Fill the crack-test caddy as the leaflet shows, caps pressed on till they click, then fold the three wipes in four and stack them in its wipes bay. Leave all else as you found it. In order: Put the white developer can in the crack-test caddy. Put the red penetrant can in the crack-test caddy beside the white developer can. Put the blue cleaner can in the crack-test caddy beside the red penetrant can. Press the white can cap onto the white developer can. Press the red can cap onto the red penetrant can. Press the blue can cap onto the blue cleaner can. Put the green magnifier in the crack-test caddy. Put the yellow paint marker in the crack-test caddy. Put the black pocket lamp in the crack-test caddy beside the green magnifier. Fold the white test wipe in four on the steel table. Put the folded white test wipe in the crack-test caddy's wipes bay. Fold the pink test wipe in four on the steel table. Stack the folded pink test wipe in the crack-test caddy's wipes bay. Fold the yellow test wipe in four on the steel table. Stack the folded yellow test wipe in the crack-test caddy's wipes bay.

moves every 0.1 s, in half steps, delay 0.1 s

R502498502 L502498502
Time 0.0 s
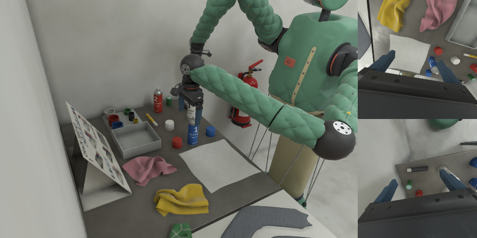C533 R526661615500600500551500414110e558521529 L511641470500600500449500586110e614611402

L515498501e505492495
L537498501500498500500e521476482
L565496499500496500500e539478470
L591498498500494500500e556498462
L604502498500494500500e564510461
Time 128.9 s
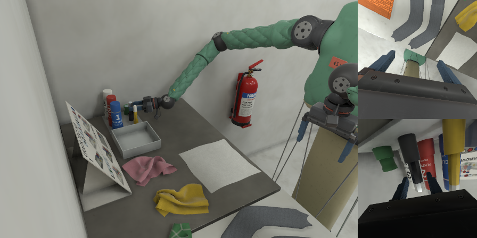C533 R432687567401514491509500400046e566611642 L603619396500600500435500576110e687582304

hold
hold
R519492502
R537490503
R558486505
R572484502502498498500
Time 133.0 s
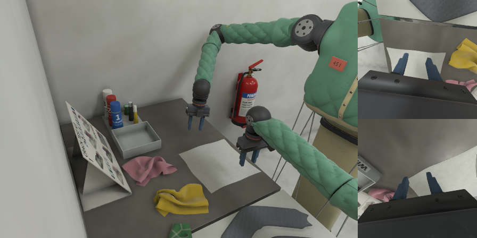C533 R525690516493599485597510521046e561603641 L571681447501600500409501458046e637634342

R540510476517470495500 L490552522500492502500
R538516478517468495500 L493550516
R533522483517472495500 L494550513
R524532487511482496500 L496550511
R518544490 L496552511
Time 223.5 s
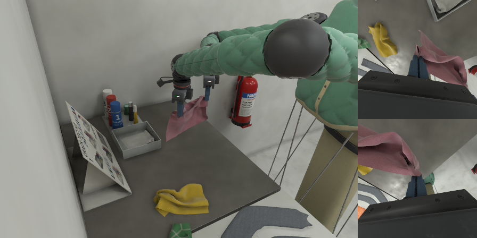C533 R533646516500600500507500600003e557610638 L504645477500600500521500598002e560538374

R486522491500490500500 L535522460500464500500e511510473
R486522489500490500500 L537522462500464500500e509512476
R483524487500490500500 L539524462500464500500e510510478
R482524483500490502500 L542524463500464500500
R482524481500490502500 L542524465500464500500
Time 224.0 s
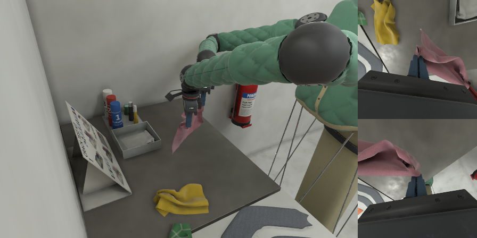C533 R528652514500600500499500600003e556612635 L513652467500600500488500599002e565538366

R482524479500490502500 L540524468500464500500
R482524479500490500500 L541526469500464500500
R481528477500490500500 L541528469500464500500
R480528473500490500500 L544530473500464500500
R480530471500488502500 L544532475500464500500e505516485
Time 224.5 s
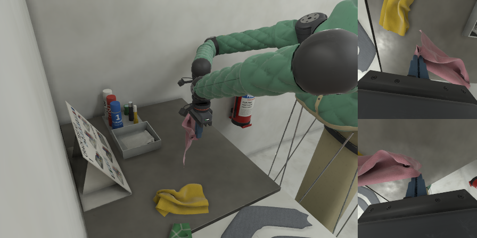C533 R523660509500600500490500599003e553616629 L523660460500600500456500590002e568540359

R482530471500488502500 L540532476500464500500
R484534469500488500500 L541534480500464500500
R484536471500488500500 L542536484500466500500e504550479
R487538474498486502500 L542536488500466500500e508568468
R494540479500486502500 L541542490500466500500e504566477
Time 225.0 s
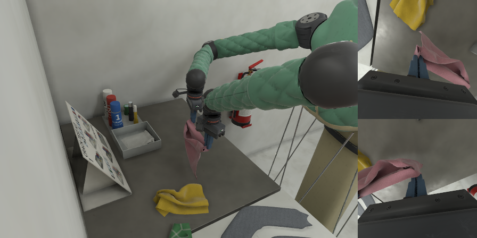C533 R517670501500600500478500598003e550621622 L534669455500600500430500571002e571548353

R504546487500492500500 L542548496500474500500
R513554495500496500500 L545556503500484500500
R524560506 L547562511500492500500
R531562512 L547562519500496500500
R538562519 L547560523500496500500e489584508
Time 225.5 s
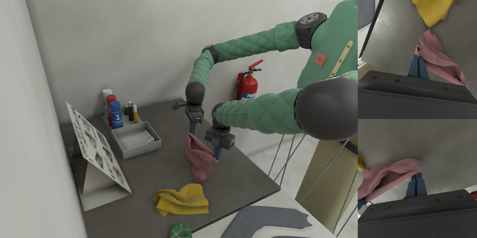C533 R520684500500600500473500596003e553627622 L545684455500600500419500558002e569561354

R543558522e515514505 L550560525500496500500e495592503
R545550524e526522519 L549552523e492574510
R548544525e531526522 L550544525
R552538528e532520526 L551536529
R553532530e525510526 L555532530
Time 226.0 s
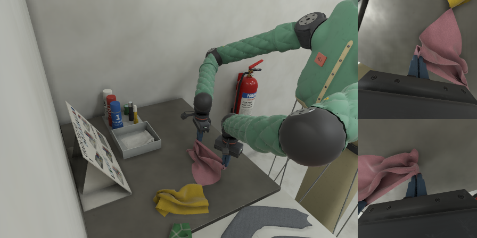C533 R531698506500600500473500596003e561631629 L557698462500600500418500557002e566578357

R553528530 L555528530
R552526528 L554526528
R552520528 L550522527
R550518525 L550520527
R541512520 L541512520
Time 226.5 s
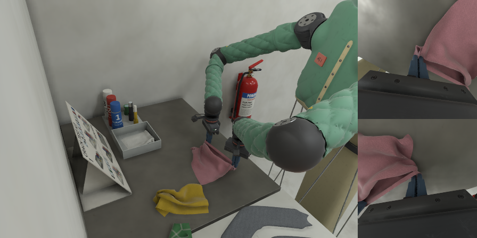C533 R544706514500600500473500596003e568632636 L570706470500600500418500557002e564588363

R530508517 L531508514e493518518
R518502507 L518502507e494504511
hold
R502498500
L502498498
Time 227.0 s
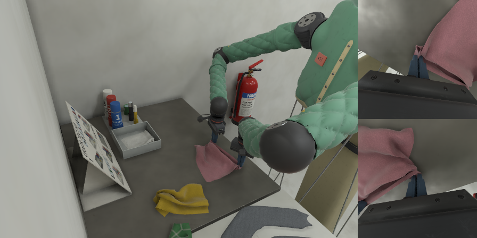C533 R549708517500600500473500596003e570632639 L575707473500600500418500557002e563590365

hold
hold
L502500498
R500498498
hold
hold
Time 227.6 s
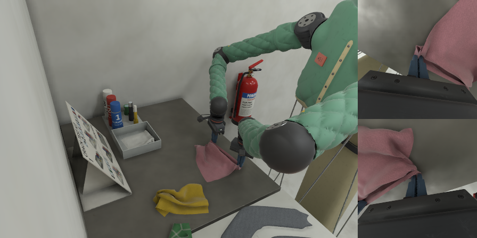C533 R549708517500600500473500596003e570632639 L575708473500600500418500557002e563590365

hold
hold
R502496500500500500521 L502498500500500500522
hold
hold
hold
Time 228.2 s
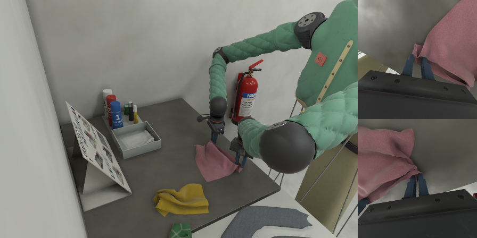C533 R549708517500600500473500596024e570632639 L575708473500600500418500557024e563590365

hold
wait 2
R504476501500502500500 L504476497500498500500
R503452504500504500503 L503454495500494500503
R496438503500512500500 L492440489500488502500
R492440502500520500500 L478442484500482500500
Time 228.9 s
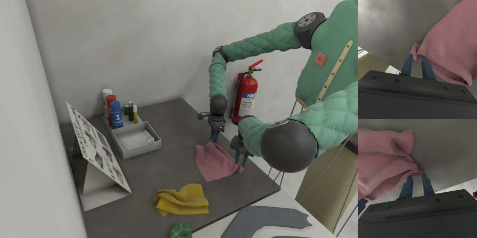C533 R548702517500600500475500597024e570629640 L575702473500600500416500554024e564586362

R488454500500528500500 L469454480500476500500e513468475
R487472498500534500500 L463466479500468500500e513474475
R487484498500536500500 L460478475500466500500e518488470
R487486498502536500500 L456480474500466500500e519492472
R487486496502536500500 L454484472500466500500
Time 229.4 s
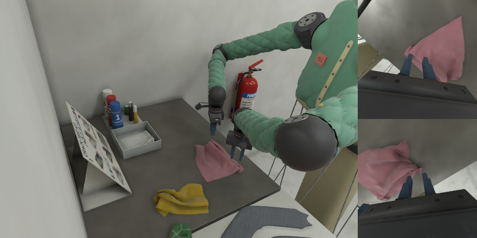C533 R545693518500600500503500600027e570629640 L565692467500600500405500531027e568580354

R485486495500538500500 L452490473500464500500
R485488497500536502500 L452500475500464500500
R485490497500536502500 L450510475500464502500
R487492494500536500500 L450522475500466502500
R486494493500538500500 L448530476500466500500e502522502
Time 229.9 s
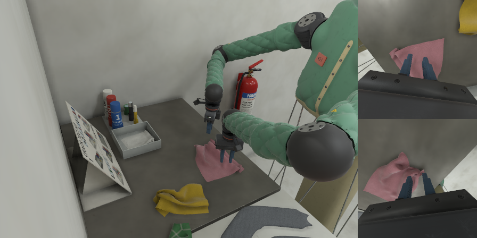C533 R540691517500600500536500593027e570631639 L552693461500600500400500499027e572582349

R486498493500536500500 L450538475500466500500
R487500494500536500500 L451542477498466502500
R486502493500538500500 L461536479500472502500
R486504491500538502500 L473526485500480500500
R489508488500536502500 L486512491
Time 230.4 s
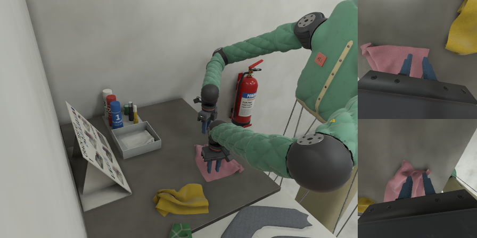C533 R536691515500600500565500576027e570635636 L539703455500600500404500471027e573589349

R489510488500536500500 L498502498500496502500
R488512490500536500500
R489514488500536500500
R489516488500536500500
R489518488502538500500
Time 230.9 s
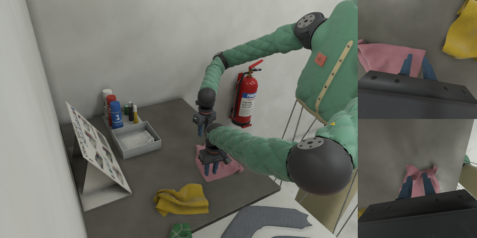C533 R533695513500600500587500550027e571640633 L538704455500600500405500468027e574589349

R489518488502538502500
R491516485500534502500
R492514489500530500500
R495508493500522500500
hold
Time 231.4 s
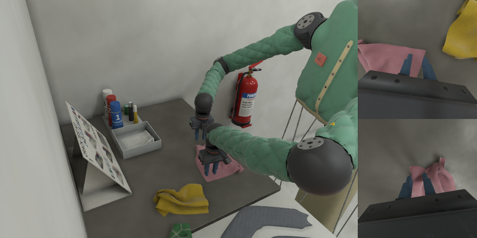C533 R529700510501600500598499521027e572646629 L538704455500600500405500468027e573589349

hold
R502498498
hold
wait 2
R502506500500504500500 L502504498
R500518502500506500497 L502512498
